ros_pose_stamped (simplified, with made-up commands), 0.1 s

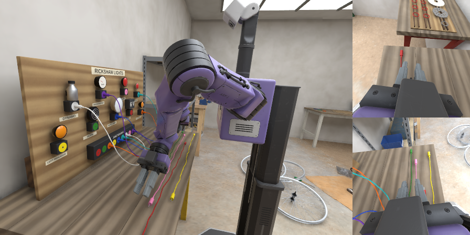R 350 -268 122, 10 -76 -64, -99 -13 -1, 22. L 359 397 97, 13 75 -64, 98 -17 0, 22. Base. Camera 192 827 435, 17 -96 -22, -98 -19 6
right_pose: {position: {x: 0.3505, y: -0.2683, z: 0.1220}, orientation: {x: 0.680, y: -0.598, z: 0.321, w: 0.277}}
right_gripper: {position: 0.0218}
left_pose: {position: {x: 0.3590, y: 0.3972, z: 0.0971}, orientation: {x: -0.694, y: -0.582, z: -0.324, w: 0.272}}
left_gripper: {position: 0.0218}
base: {forward: 0.0000, left: 0.0000, turn_left: 0.000}

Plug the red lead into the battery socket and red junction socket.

right_pose: {position: {x: 0.3229, y: -0.2612, z: 0.0899}, orientation: {x: 0.637, y: -0.644, z: 0.300, w: 0.299}}
left_pose: {position: {x: 0.3402, y: 0.4581, z: 0.0839}, orientation: {x: -0.658, y: -0.624, z: -0.307, w: 0.291}}
